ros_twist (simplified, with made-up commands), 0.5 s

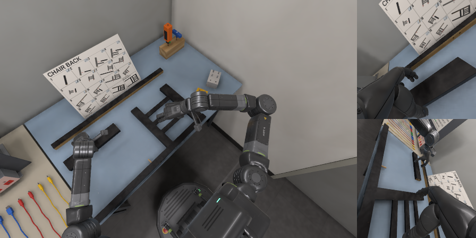R 477 -234 151, 22 -14 -97, 57 82 1, 96, tips 16 -12 123, 24 106 124, 6 106 125, -10 40 66, -21 39 59. L 693 134 45, 0 0 -100, -100 -1 0, 77, tips 15 -1 125, 24 -93 125, 6 -93 125, -10 -40 66, -21 -39 59. Base. Camera 227 42 930, 25 -35 -90, -71 -70 7

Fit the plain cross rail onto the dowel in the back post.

right_twist: {linear: {x: 0.000, y: 0.000, z: 0.000}, angular: {x: 0.00, y: 0.00, z: 0.00}}
right_gripper: {position: 0.096}
right_thumb: {thumb_x: 0.000, thumb_y: 0.000, thumb_z: 0.000}
right_index: {index_x: 0.000, index_y: 0.000, index_z: 0.000}
right_middle: {middle_x: 0.000, middle_y: 0.000, middle_z: 0.000}
right_ring: {ring_x: 0.000, ring_y: 0.000, ring_z: 0.000}
right_little: {little_x: 0.000, little_y: 0.000, little_z: 0.000}
left_twist: {linear: {x: -0.002, y: 0.001, z: -0.049}, angular: {x: 0.00, y: 0.00, z: 0.00}}
left_gripper: {position: 0.077}
left_thumb: {thumb_x: 0.000, thumb_y: 0.000, thumb_z: 0.000}
left_index: {index_x: 0.000, index_y: 0.000, index_z: 0.000}
left_middle: {middle_x: 0.000, middle_y: 0.000, middle_z: 0.000}
left_ring: {ring_x: 0.000, ring_y: 0.000, ring_z: 0.000}
left_little: {little_x: 0.000, little_y: 0.000, little_z: 0.000}
cmd_vel: {linear: {x: 0.000, y: 0.000}, angular: {z: 0.000}}
